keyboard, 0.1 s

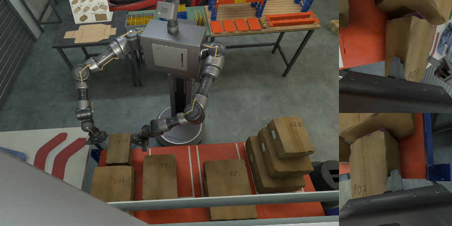R -490 1222 521, 35 85 -40, -94 31 -17, 0. L -317 1228 524, -64 75 -18, -77 -63 11, 0. Base. Camera 1318, -5 84 54, 100 6 0

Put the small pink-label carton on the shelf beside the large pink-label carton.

R> a1 f5 L> d1 f4
